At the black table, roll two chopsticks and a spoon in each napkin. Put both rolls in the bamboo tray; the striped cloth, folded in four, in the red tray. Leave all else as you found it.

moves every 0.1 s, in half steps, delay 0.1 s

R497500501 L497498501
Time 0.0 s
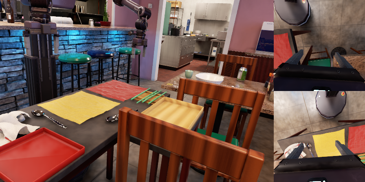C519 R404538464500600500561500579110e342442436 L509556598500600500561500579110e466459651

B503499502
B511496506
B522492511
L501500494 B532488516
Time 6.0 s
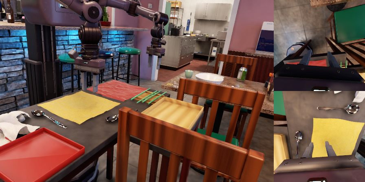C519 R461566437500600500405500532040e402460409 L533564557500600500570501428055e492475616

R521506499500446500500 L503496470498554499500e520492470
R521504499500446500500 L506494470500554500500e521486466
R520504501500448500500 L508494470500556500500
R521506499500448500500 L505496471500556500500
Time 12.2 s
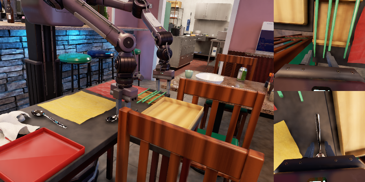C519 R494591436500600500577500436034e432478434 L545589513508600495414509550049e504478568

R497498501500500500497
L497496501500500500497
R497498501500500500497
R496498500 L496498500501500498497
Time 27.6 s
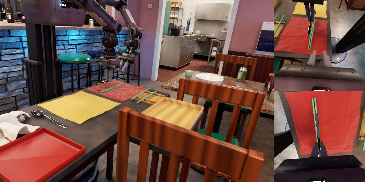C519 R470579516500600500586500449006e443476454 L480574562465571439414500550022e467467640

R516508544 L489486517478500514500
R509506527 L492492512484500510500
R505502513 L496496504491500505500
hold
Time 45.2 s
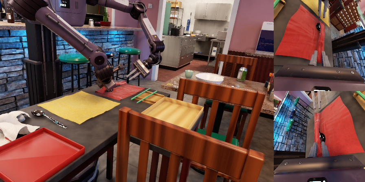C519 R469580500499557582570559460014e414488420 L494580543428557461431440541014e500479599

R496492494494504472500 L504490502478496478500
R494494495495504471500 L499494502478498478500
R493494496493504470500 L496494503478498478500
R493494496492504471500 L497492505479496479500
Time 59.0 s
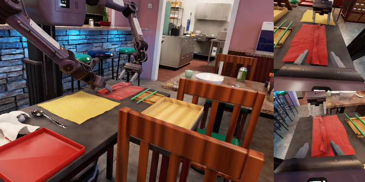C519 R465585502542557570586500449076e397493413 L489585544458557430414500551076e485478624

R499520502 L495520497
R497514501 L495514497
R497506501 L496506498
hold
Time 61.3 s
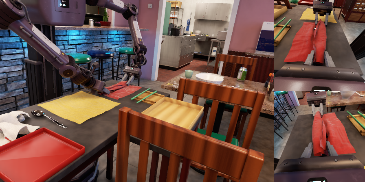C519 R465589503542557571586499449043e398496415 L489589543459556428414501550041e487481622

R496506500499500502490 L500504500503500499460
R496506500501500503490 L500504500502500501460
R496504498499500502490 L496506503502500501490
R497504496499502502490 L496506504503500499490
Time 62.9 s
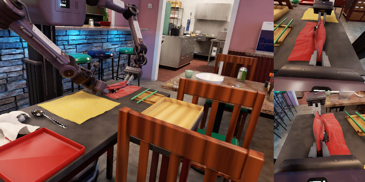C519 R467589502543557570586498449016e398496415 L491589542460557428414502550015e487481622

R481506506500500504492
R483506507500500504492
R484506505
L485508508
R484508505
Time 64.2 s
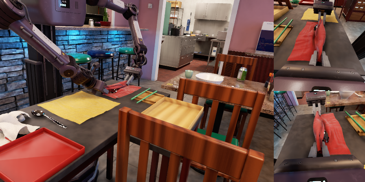C519 R467589502543557570586498449015e398496415 L491589542460557428414503550015e487481622

hold
hold
hold
R484506505
hold
R484508505
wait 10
R489504504500498504525 L490504506504502504525
R493500501 L494502504
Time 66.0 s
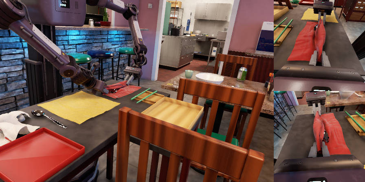C519 R467589502543557570586498449015e398496415 L491589542460557428413503550015e487481622

R493500501 L494500504
hold
L496500504503500499500
hold
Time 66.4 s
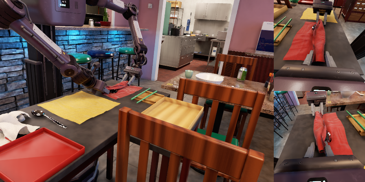C519 R466589502541557571586500450039e398496415 L490589543459557429414501551040e487481621

hold
hold
hold
hold
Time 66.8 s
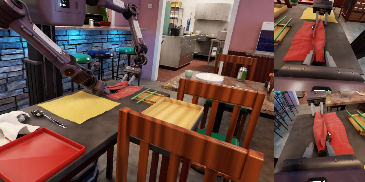C519 R466589502541557571586500450040e399496415 L490589542459557429414500551040e487481621

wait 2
R496498498
R496494498 L498496499
R498486499 L498488499
R498478499 L498480499
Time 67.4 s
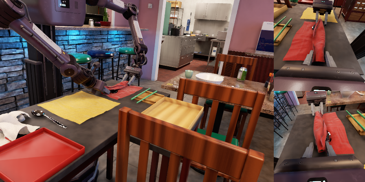C519 R466589502541558571586500450040e398495415 L490589542459557429414500551040e487481621

R498470499 L498474499
R499466497 L499468497
R499466497 L501466498
R498468499 L500466500
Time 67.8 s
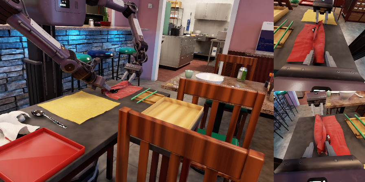C519 R467583502541558570586500450040e397492413 L491584542459558429414500550040e486478624

R499470497501502498500 L500470500
R497474496 L498476499
R498482499 L496486498
L498492499
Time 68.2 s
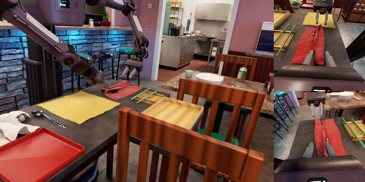C519 R466577501542557570586500449040e395489411 L491578542459558429414500551040e484475627

R498498499
hold
hold
hold
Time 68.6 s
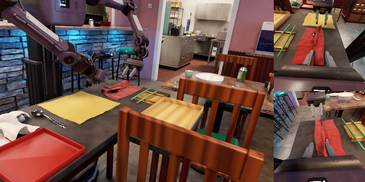C519 R467576501542557570586499449040e395488411 L491577542459558429414500551040e483475627

R497498501500500500492 L497500496500500500486
R497500501 L495500491
R500502500 L494498481
R501502498 L491498473
R503504499500498500500 L491500464
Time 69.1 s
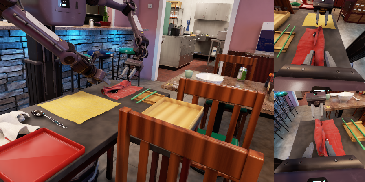C519 R467576501542557570586500449038e395488411 L491577540459557429414500551040e484475626

R504508500 L491500460
R506512501 L491500460500500500500
R506514501 L488502461
R504516500 L487506462
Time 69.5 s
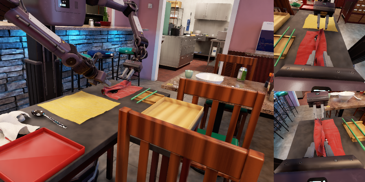C519 R468578501541557571586500450032e397490412 L489577532458557429414500551026e486477623

R502518501 L487508462
R499516502 L488514465500500500500
R499512502 L487518471
R500510500 L491522482
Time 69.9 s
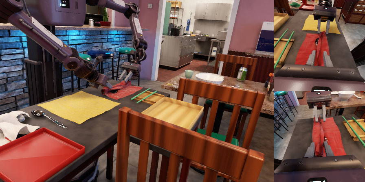C519 R469582502541557571586500450032e398492413 L487580524458557429414500551026e489480618

R498506499 L494524490
R497502501 L496518496
L496508498
hold
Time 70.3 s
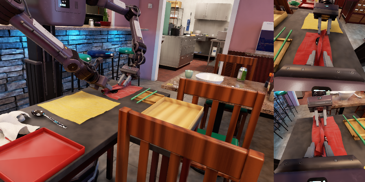C519 R470583502541557571586500450032e399493414 L486585521458557429414500551026e491484615

hold
hold
hold
L498500499
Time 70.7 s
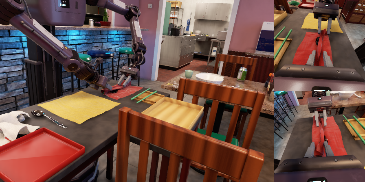C519 R470583502542557571586500450032e399493414 L485585521458557429414500551026e491484615

L500500500
hold
hold
hold
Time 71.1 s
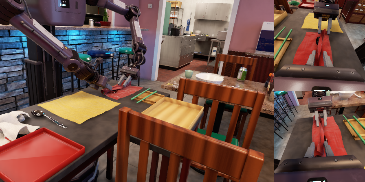C519 R470583502542557571586500450032e399493414 L486585521458557429414500551026e491484615

R498500499502500501497 L498500499500500500497
hold
hold
hold
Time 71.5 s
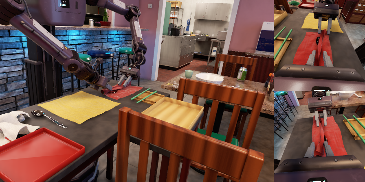C519 R470584502541557571586501450032e399493414 L486585521458557429414500551026e491484615

hold
R497498501498500499497 L496498500500500500497
hold
R498498499500500500497 L498498499501500498497
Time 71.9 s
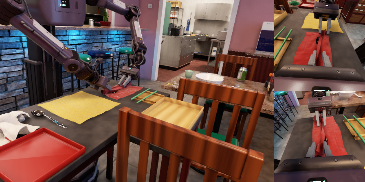C519 R470584502541557571586500449026e399493414 L486585521458557429414499551020e491484615

hold
R498500499500500500497 L498498499500500500497
hold
R496498500500500500497 L497500501500500500497
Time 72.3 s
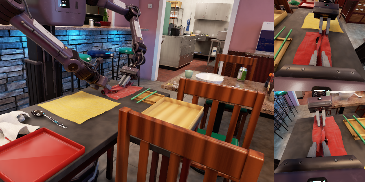C519 R470584502541557571586500449020e399493414 L486585521458557429414500551014e491484615

hold
R498498499500500500497 L498498499500500500497
L498498499
R498500499500500500497 L498498499500500500497
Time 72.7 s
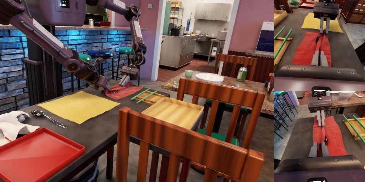C519 R470583502541558571586500449014e399493414 L486585521458557429414499551006e491484615

R497500501
R497498501500500500497
hold
R498498499501500498497
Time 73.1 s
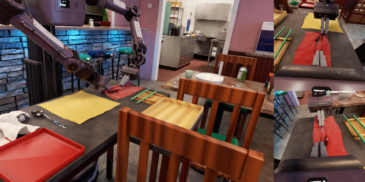C519 R470583502541558571586500449006e399493414 L486585521458557429414499551002e491484615

hold
hold
hold
hold
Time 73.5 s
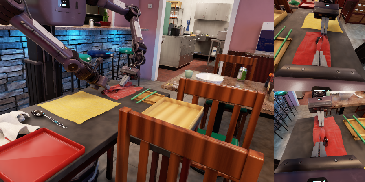C519 R470583502541557571586500450002e399493414 L486585521458557429414499551002e491484615

R496498500 L497496501501500498500
R496494500497500501500 L495492502
R495484502495500502500 L489484504504500497500
R492476503495500502500 L487476505504500496500
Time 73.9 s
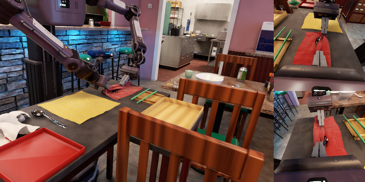C519 R469583502541558570586500450002e399493414 L485584521459558430414500551002e491484615

R488470505494500499500 L483468507504500493500
R483468507491500496500 L479466510501500489500
R479468510491500491500 L476468513497500487500
R476470513493500488500 L475470514493500488500
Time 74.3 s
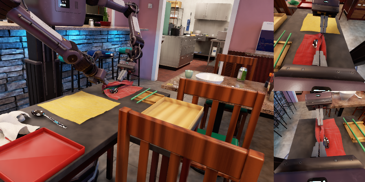C519 R467576503542562567586495450002e397489412 L482578523463562431414505551002e488479621

R475474514493500488500e490490493 L472474515493500488500
R472480515493500488500 L471478514493500488500
R471490514493500488500 L468488515492500489500
R467498517495500488500 L467496517494500490500
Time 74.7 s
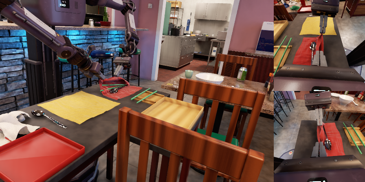C519 R461571507548561563585484450002e394487410 L476572527469561427415516550002e482475628

R466502519495500491500 L463500520494500490500
R464506518495500491500 L463504520494500490500
R467508517496500494500 L463508520496500494500
R467512517 L463512520499500497500
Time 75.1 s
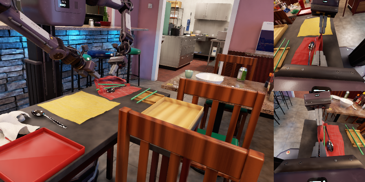C519 R454572511552560561584477451002e391490410 L469573531473560424416524549002e477474633

R469516518 L464516518
R470520516502500501500 L467520517501500503500
R471520514503500504500 L470520516503500504500
R476518513503500504500 L473518514503500504500
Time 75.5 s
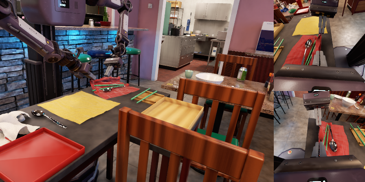C519 R447577515551560561584478451002e389495412 L461578536472560425416522549002e476474634

R485510508 L482510509
R492504503 L491504505
R496502500 L496502500
hold
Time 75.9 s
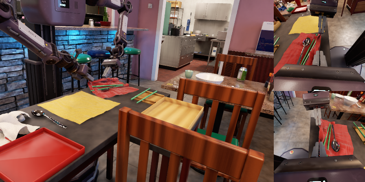C519 R445578516551560561584479451002e389497412 L458579537472560425416521549002e476475634

hold
hold
R497500501501500503500 L496500503502500501500
R497502501500500504500 L494502504505500503500
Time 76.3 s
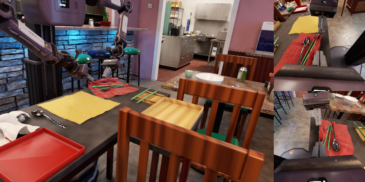C519 R445579516551560561584479451002e389497412 L458580537471560425416521549002e476475633

R496508503499500511500 L488508505513500504500
R496516504500502518500 L484514510521500508500
R496522504501502521500 L483518512525498508500e516502486
R496524504501502521500 L483522512526498506500e517506484
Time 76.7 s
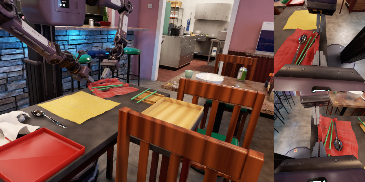C519 R445581517545565561586488450002e391497413 L456582539469567433415511551002e477475633

R498522504499502520500 L485522508522498504500e517508484
R497518505499500515500 L487522509519500503500e515512483
R496512503500500509500 L493514505511500501500
R497504501500500504500 L494508504506500501500
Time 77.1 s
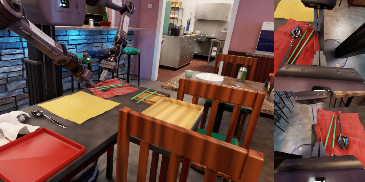C519 R445586518536570561586499449002e396497415 L454587541467576444414501551002e480477630

hold
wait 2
L498500499500500500514
hold
hold
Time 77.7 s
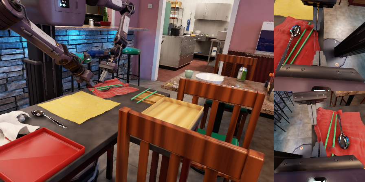C519 R445586518536571561586500449002e397497415 L453588541467577445414499551002e481477629

hold
hold
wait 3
L498496499501500498515
L499490502
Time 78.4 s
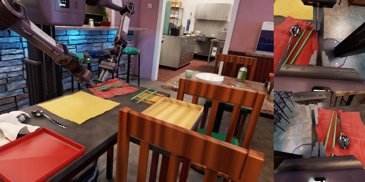C519 R445586518536571561586500449002e397497415 L453588541467577445414499551016e481477629

L501478503
L503470504
L510468503506500496500
L515470501512500493500
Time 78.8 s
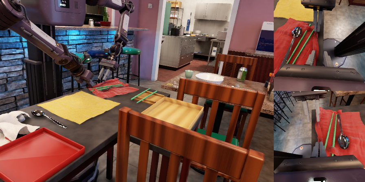C519 R445586518536571561586500449002e397497415 L454584542467577445414500551031e479475631

L520476496519500489500
L528482494522500486500
L530486493525500486500
L530488493528500485500
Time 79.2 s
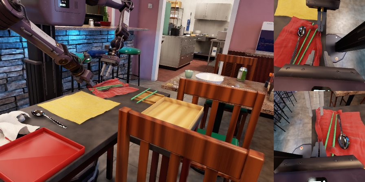C519 R445586518536571561586500449002e397497415 L459578541474586456414500551031e479473632

L530486493529500483500
L531486495526500484500
L527486495523500485500
L522488495520500487500
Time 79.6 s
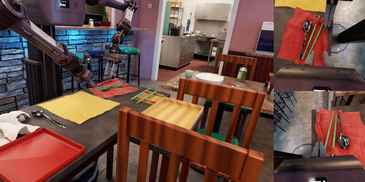C519 R445587518536571561586500449002e397497415 L466576540485595474414500551031e487474623

L513492495513500491500
L505496498507500495500
hold
hold
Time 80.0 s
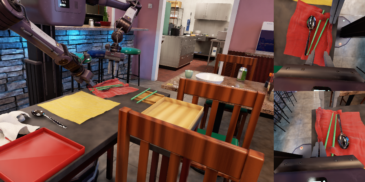C519 R445587518536571561586500449002e397497415 L470574539492598485414501551031e492475616

hold
L498500499500502500505
L498504495502506501500
L498510486502512501500
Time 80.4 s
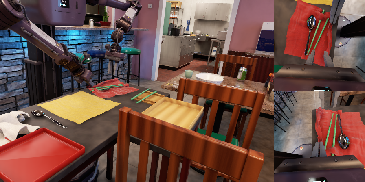C519 R445586518536571561586500449002e397497415 L470574539492599485414501551031e492475616

L498516477503518499500e525506459
L496520471503522499500e527510446
L497524470503524499500e524514447
L497526474503524499500e519516449
